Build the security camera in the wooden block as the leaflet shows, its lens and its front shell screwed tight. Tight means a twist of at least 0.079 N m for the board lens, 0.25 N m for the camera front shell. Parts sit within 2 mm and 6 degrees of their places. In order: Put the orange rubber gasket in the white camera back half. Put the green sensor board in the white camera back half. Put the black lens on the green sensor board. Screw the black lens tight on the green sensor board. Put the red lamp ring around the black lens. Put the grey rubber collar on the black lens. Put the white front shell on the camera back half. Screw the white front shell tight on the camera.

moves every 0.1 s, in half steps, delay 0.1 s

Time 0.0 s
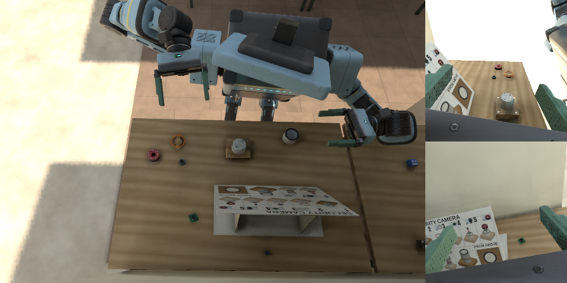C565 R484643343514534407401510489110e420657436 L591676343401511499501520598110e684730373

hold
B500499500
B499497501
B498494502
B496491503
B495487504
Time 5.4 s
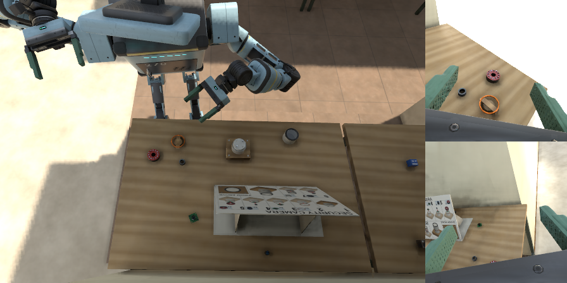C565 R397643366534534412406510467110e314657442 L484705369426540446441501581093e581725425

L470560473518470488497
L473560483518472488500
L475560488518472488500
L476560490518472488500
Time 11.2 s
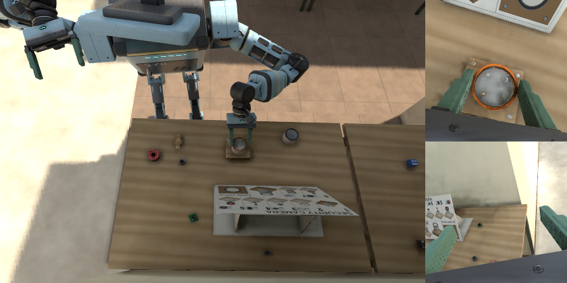C565 R397643366534534412406510467110e314657442 L533737354503579438400500495059e590712434

L500510500
L500510500
L500510500
L500510500
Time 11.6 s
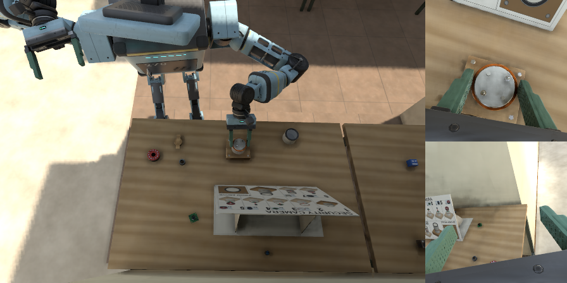C565 R397643366534533412406510467110e314657442 L533739354503578438400500495059e590713435

L500500500
hold
hold
hold
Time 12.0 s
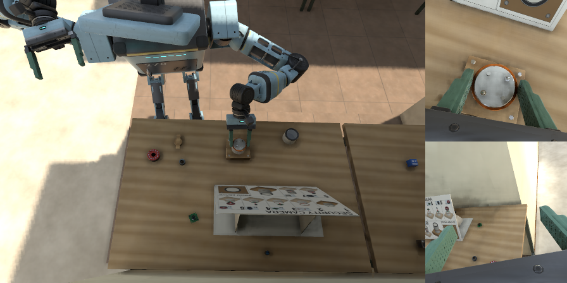C565 R397643366534534412406510467110e314657442 L533739354504579438400500495059e590713435

hold
hold
L500500500500500500512
hold
hold
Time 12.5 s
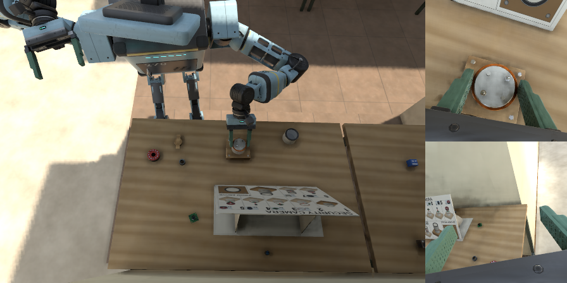C565 R397643366534534412406510467110e314657442 L533739354503579438400500495067e590713435

hold
hold
hold
L499470498
L494438497500498500496
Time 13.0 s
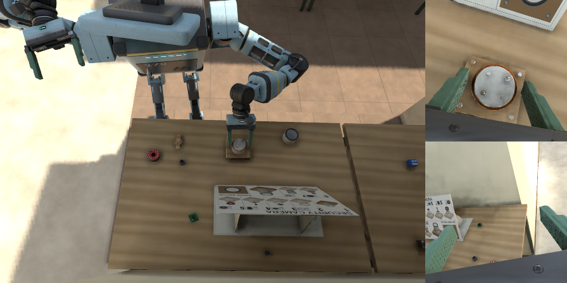C565 R397643366534534412406510467110e314657442 L533737354503579438400500495071e590712434

L477420483498496501500
L460422467497494499496
L443450449497490499500
L433484434497490499496
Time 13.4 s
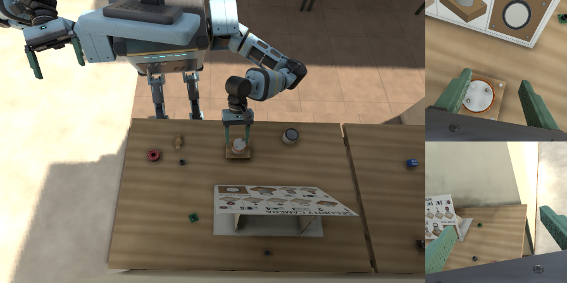C565 R397643366534534412406510467110e314657442 L525722347506578437401500490063e582710418

L429508427497490499500e428504414
L431520426497490499497
L432526425497492499500
L436526423497492499496
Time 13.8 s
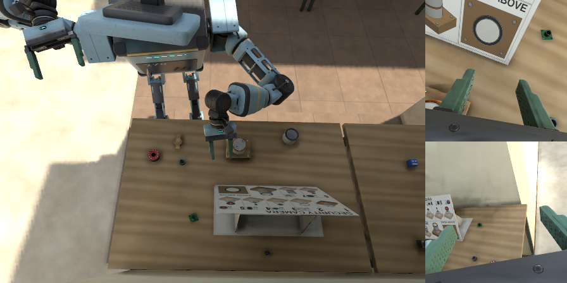C565 R397643366534534412406510467110e314657442 L510725331511577437401500483056e566711401

L442526418496492500500
L446526413496492500496
L452526410497492499500
L457526407497492499496
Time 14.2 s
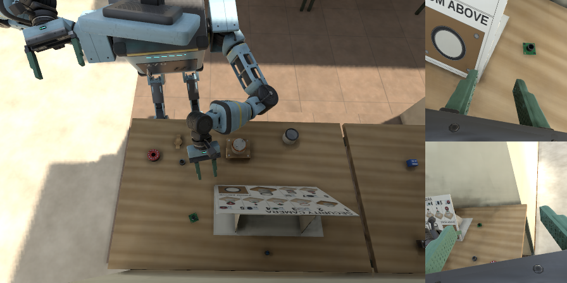C565 R397643366534534412406510467110e314657442 L499731312516576437403501476048e549712390

L460526405496492500500
L463528406496492500500
L469536412496492500500e416482475
L474544418496492500500e419474480
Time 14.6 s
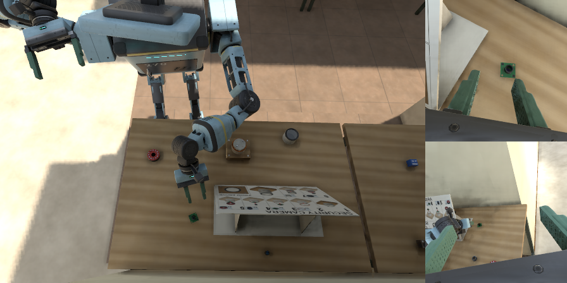C565 R397643366534534412406510467110e314657443 L491737293520575437405500470044e530709384

L486546435496494500500e428484484
L493546454497496499503e444492494
L500532475498498501500e470494496
L503512489498498501495
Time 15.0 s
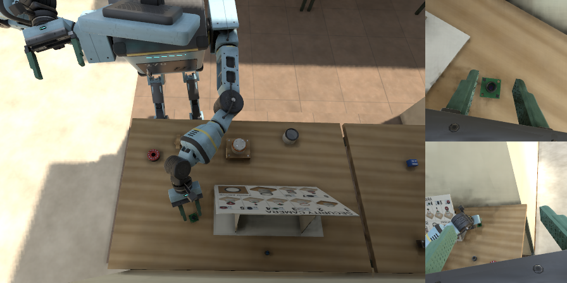C565 R397643366534534412406510467110e314657442 L488746282523574437406500466047e518706382

hold
hold
hold
hold
L503516501500502500491
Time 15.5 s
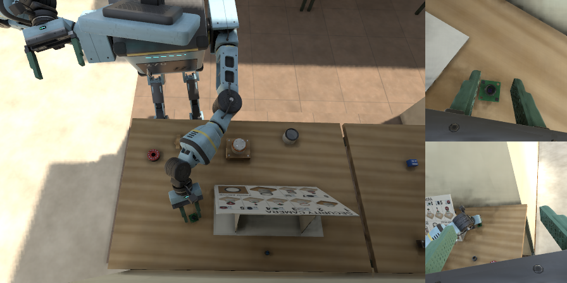C565 R397643366534534412406510467110e314657442 L489746282523574436406500466041e517706382

L504530503500502500488
L504536503
L500530500
L499516498
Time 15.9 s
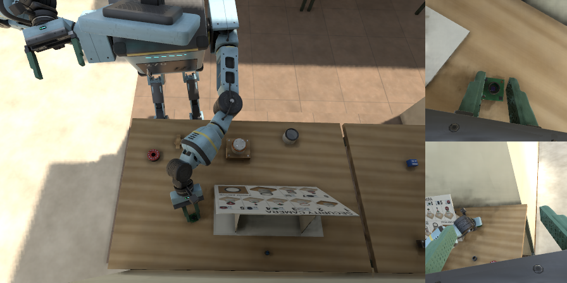C565 R397643366534534412406510467110e314657442 L489752282523574436406500467029e518709382

L500506500
hold
hold
L500500500500500500483
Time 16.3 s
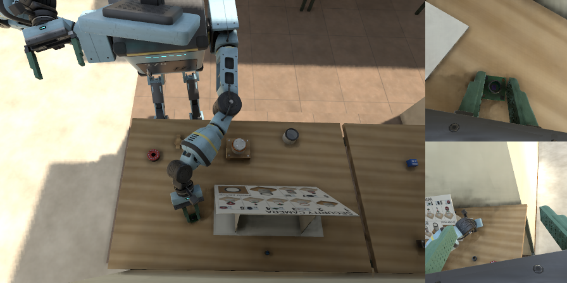C565 R397643366534534412406510467110e314657442 L489753282523574436406500467029e518710382

hold
hold
hold
L501494502
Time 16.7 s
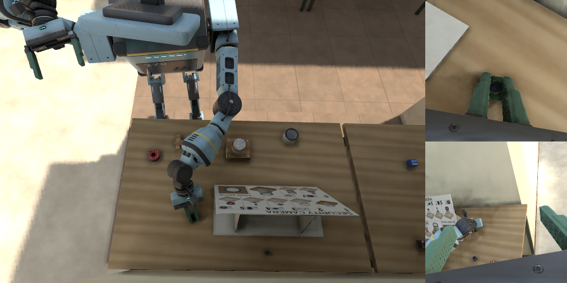C565 R397643366534534412406510467110e314657442 L489753282523574436406500467016e518710382

L503472510500502500495
L505446522500506500500
L509430543500508500500
L517428561501510502500
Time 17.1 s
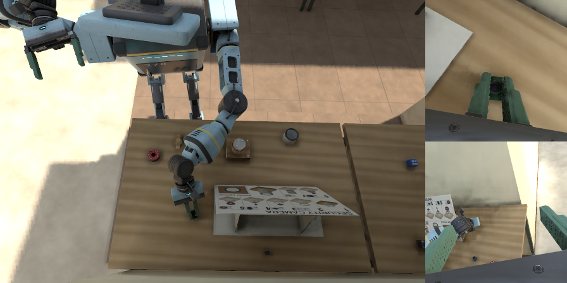C565 R397643366534533412406510467110e314657442 L490743287520573435405500470016e527707383

L526444577503512501500
L531462588502514499500
L534472593500514500500
L539476593501512502500
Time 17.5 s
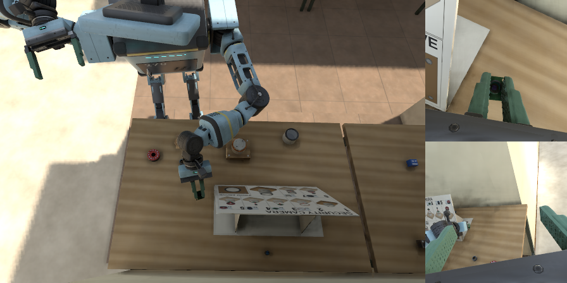C565 R397643366535533412406510467110e314657442 L496733305514573433402500480016e548706389

L542478591503512501500
L546478589502512499500
L551478586502512499500
L556478583502512499500
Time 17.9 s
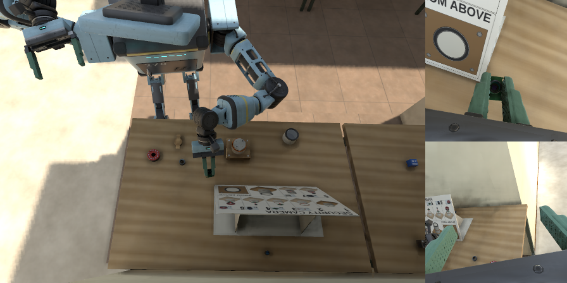C565 R397643366535533412406510467110e314657442 L506728325507573432401500489016e566705400

L563478580502512499500
L566478576503512501500e578482581
L568480575503514501500e573478590
L567482573500514500500e569480599
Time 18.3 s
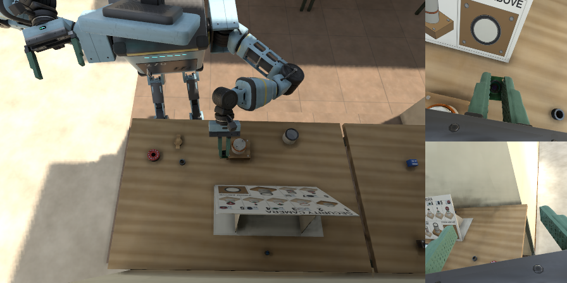C565 R397643366535533412406510467110e314657442 L520723341501574432400500498016e583702417

L565506565500512500500
L561530554503512501500
L545540533503510501500
L526538515500506500500
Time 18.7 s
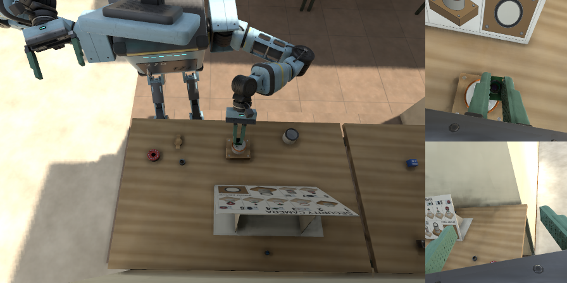C565 R397643366535533412406510467110e314657442 L532727353495574433400500507016e593701438

L510526506
hold
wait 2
L499502498
L499506498
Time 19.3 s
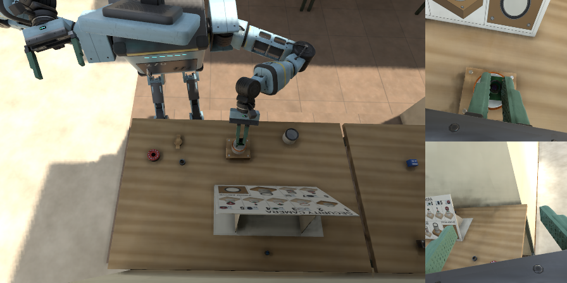C565 R397643366534534412406510467110e314657442 L533731354495574433400500508016e594702440

L500510500
L500510500
L500510500
L500510500
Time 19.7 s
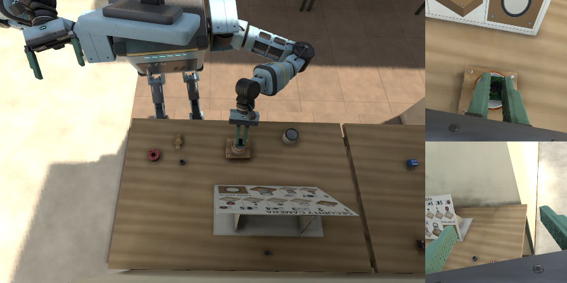C565 R397643366534534412406510467110e314657442 L533733354495574433400500508016e594703440

L500510500
L500510500
L500508500
hold
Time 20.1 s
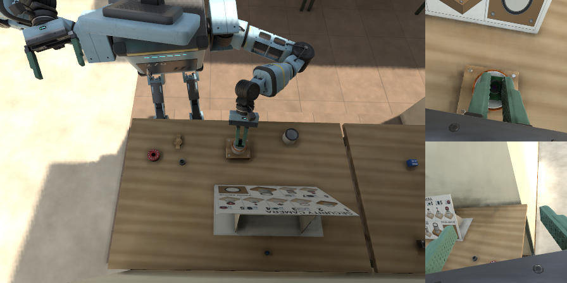C565 R397643366534534412406510467110e314657442 L533734354495574433400500508016e594703441

hold
L500504500500502500514
L500504500500502500512
hold
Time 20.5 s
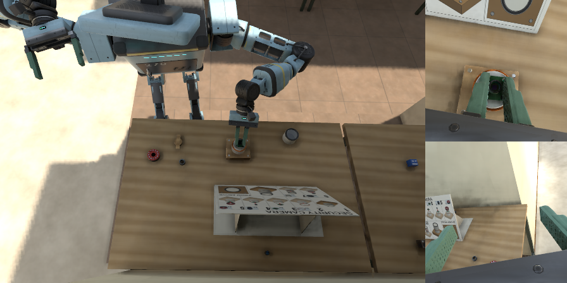C565 R397643366534534412406510467110e314657442 L533735354494573432400500509028e594703441

hold
L500492500
L500474500
L500452500
L500438500
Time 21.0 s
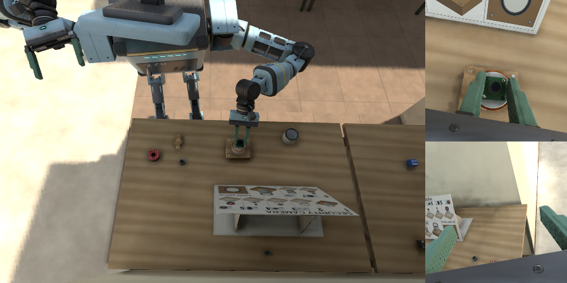C565 R397643366534534412406510467110e314657442 L533731354494574433400500509028e594702440

L500440500
L500452500e496480488
L499472498e498484492
L499488498
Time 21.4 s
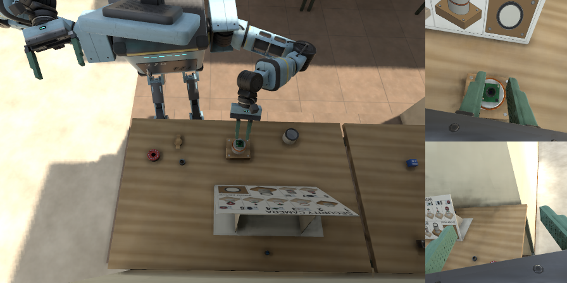C565 R397643366534533412406510467110e314657442 L533719354494574432400500509028e594698438

L500498500
hold
hold
hold
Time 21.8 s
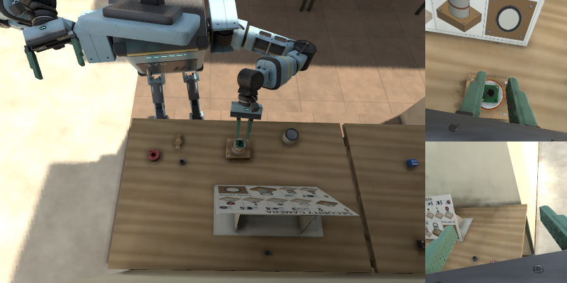C565 R397643366534534412406510467110e314657442 L533719354494574433400500509028e594698438

R496500497
R493502495
R490504490502500499500
R484506483e496508502
R478508480504500500500e496510505
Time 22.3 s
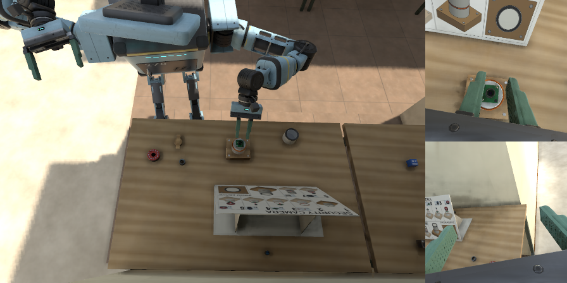C565 R395644364535534413406511467110e314659442 L533719354494574433400500509028e594698438

R474508478e495512503
R470512473504498500500e493518499
R465516469504498500500e490522499
R463520465504498500500e491524496
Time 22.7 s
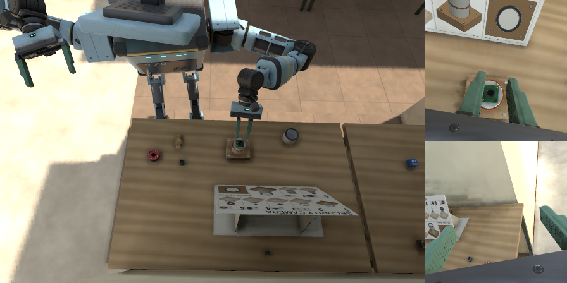C565 R389646359536537414407512466110e312663442 L533719354494574433400500509028e594698438

R461524462504498500500e493524495
R458530459506498499500e491528496
R457534457506496499500e491528496
R456542456506496499500e491532491
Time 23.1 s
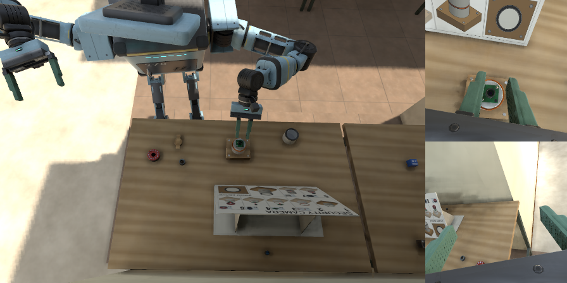C565 R381652350538540416407514465110e310669441 L533719354494574433400500509028e594698438

R457548453505496502500e492534489
R458554452505494502500e493534488
R460560451505494502500e494530489
R463564452505494502500e495530487
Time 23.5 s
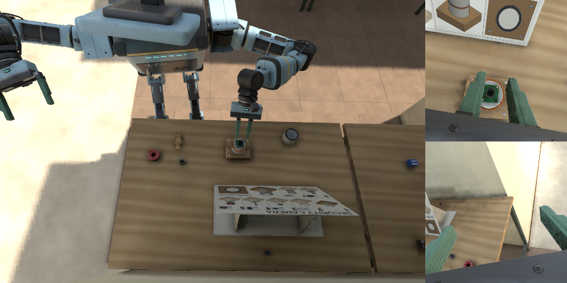C565 R372663340541544420409515461110e308676438 L533719354494574433400500509028e594698438

R466572454505492502500e496534484
R471576454506492503500e497534481
R475580457505492504500e498536479
R480584459505492504500
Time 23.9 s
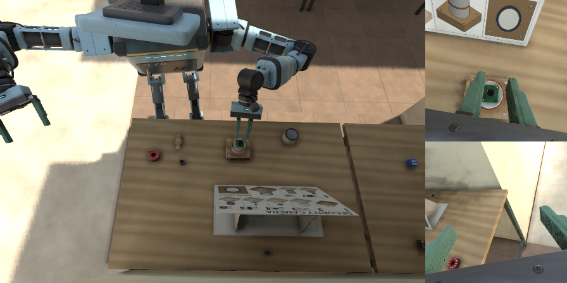C565 R365679330545548425411515456110e308684434 L533719354494574433400500509028e594698438

R485582460504490507500
R490590465507490508500
R492588468506490506500
R496584471504490507500
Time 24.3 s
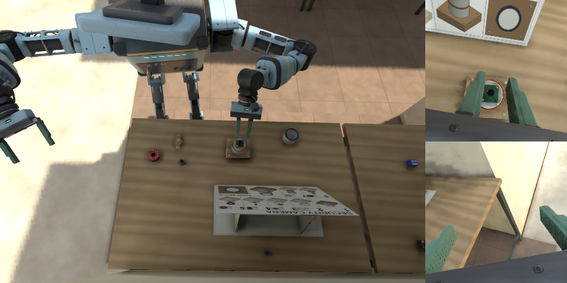C565 R363698322549553430414512450110e308690429 L533719354494574433400500509028e594698438

R498582476503490510500
R500578479503490510500e505518479 Le502500499
R501574481502490508500e505512479
R504570482500490509500e504510478
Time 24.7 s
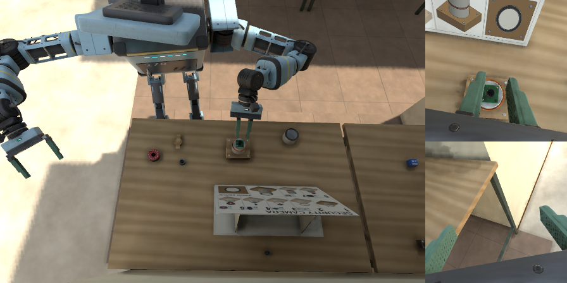C565 R363714317551557435418508443110e309694424 L533719354494574433400500509028e594697438

R504570486503490510500e504512482
R504556491502492508500e505510484
R503550494502492508500e504508486
R502544495502492508500
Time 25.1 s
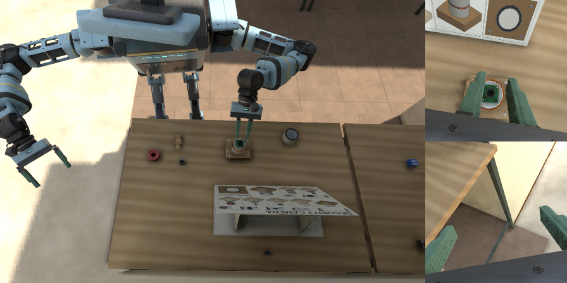C565 R364729314551561440422504437110e311697420 L533719354494574433400500509028e594698438

R502536495501494506500
R501530497500496504500
R502520499500498504500
R502510499
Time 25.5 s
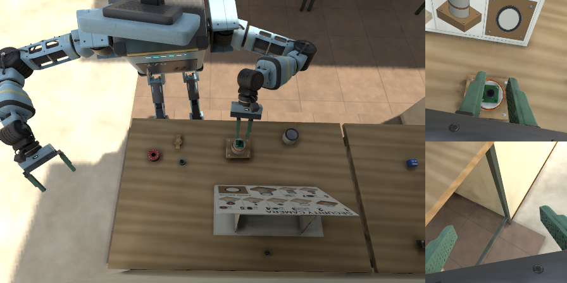C565 R364736313551564442425500434110e311698419 L533719354494574433400500509028e594698438

hold
hold
hold
R498500501500498500500 B502500505
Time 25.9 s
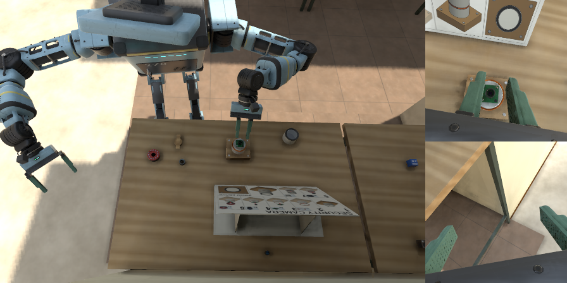C565 R364737313551564443425500434110e311698418 L533719354494574433400500509028e594698438

B506501515
R501502497500500500500 B512503528
R503502496 B518504540
B522506550
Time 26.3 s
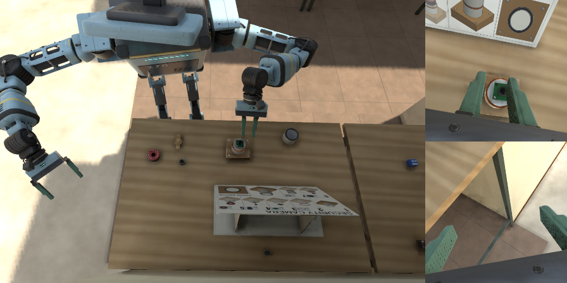C565 R378737303555564447431500428110e318698403 L544719356499573432400500501028e598698445

B525507559
B528507567
B531508573
B532509575
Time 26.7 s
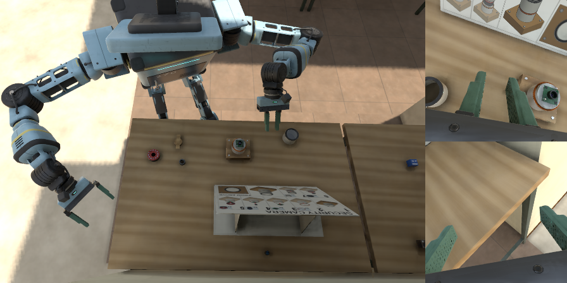C565 R418737281565564459446500416110e339698367 L570719366513573433402500481028e606698463

B532509576
B531509575
B530508572
B528507566
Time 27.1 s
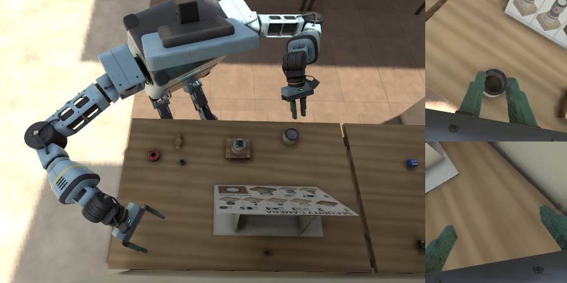C565 R469737266572564474467500406110e372698332 L597719382527574438408500460028e610698486

B525506558
B521505549
B516504539
B511503527
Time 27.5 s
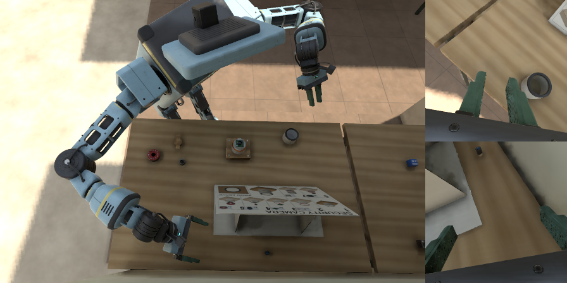C565 R504737262575564486481500402110e398698313 L614719397536574443416500446028e610698501

B506502514
hold
hold
hold
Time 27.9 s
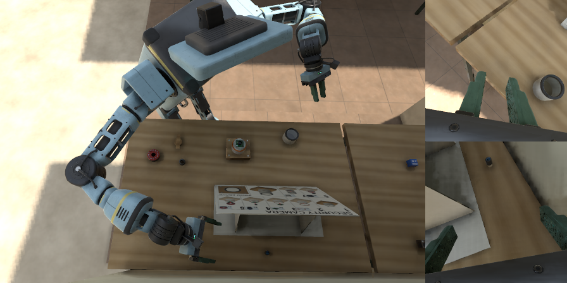C565 R510737262576564488484500401110e403698311 L616719400538574444417500444028e610698504

hold
hold
R527504495500498496460
R553508489499494489460
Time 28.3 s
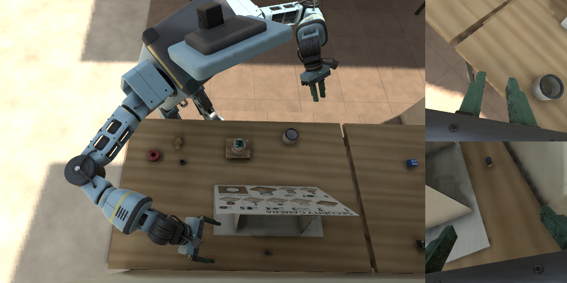C565 R512737262577563488484500401102e404699310 L616719400538574444417500444028e610698504

R568510486498492488460
R571510484498494488460
R574510485498494488463
R571512484498492488500
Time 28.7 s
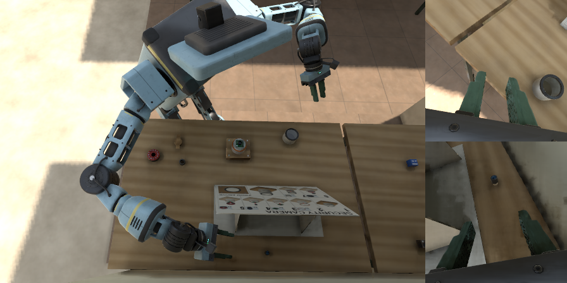C565 R527739259583556492490500401044e416706305 L616719400538574444417500444028e610698504

R563512486499494489500
R556514490
R552514490
R550514491
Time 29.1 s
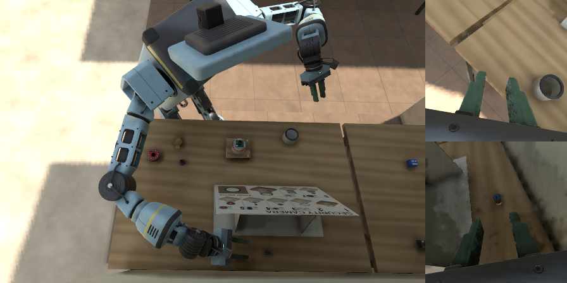C565 R540742256585552494493500400036e428712303 L616719400538574444417500444028e610698504

R549516490
R547518491
R545518491
R540514494
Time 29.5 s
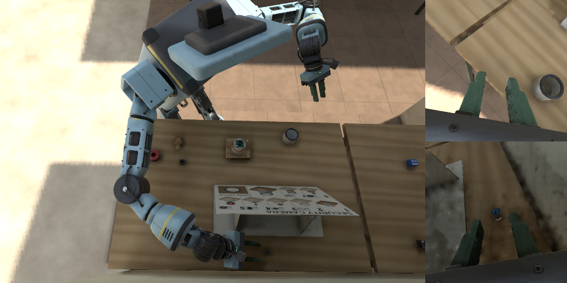C565 R551746255585552494493500400036e440715302 L616719400538574444417500444028e610698504

R523508497
hold
R499500498
hold
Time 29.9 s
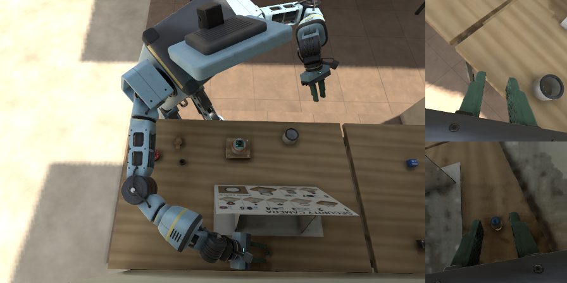C565 R554747254585552494493500400036e443716302 L616719400538574444417500444028e610698504

R503502501500500500496
R510510501
R519518501500500500492
R523522501
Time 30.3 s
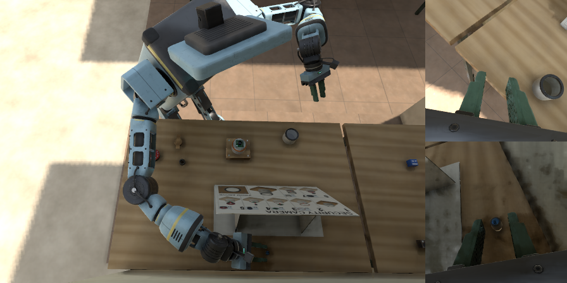C565 R556749254585552494493500400028e445717302 L616719400538574444417500444028e610698504

R523520501
R514512501
R504502500499502498500
hold
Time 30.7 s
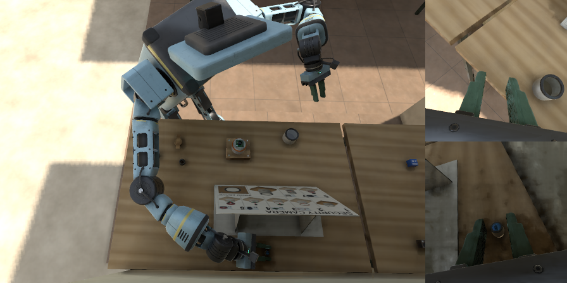C565 R559751254586551493492500400028e448718302 L616719400538574444417500444028e610698504

hold
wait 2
R500500500500500500482
hold
hold
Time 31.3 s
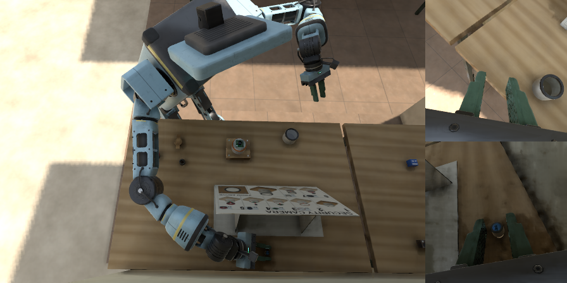C565 R559751255586551493492500400015e448718302 L616719400538574444417500444028e610698504

hold
R492490502
R480472501500500500495
R459462504
